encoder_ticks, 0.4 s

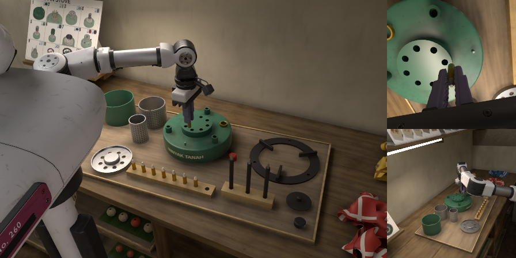R joints -30 107 88 100 72 90 33, 709 -185 150, -1 0 -100, -97 23 1, 10. Torso joints 560. Base. Camera -163 -446 779, 77 22 -60, 23 -97 -5
1708,3267,3047,3182,2873,3067,2425,10,560,0,0,2048

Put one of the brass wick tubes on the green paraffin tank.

1715,3252,3066,3068,2893,3083,2533,0,560,0,0,2048
